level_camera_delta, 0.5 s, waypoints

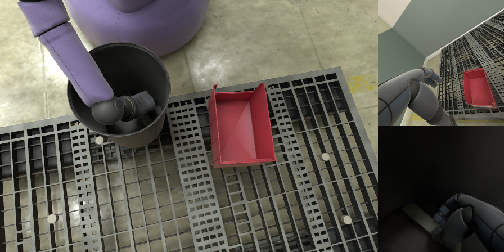R -91 769 254, -7 100 -5, 79 8 61, 9, tips 17 23 105, 26 48 106, 7 48 106. L 186 346 375, 0 100 0, -64 0 77, 83, tips 17 11 104, 26 -92 107, 7 -92 107. Camera 960, 7 96 25, 100 -7 0

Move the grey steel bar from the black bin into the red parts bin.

R489401494490501513491t502521493i500486493m500494497 L500500500
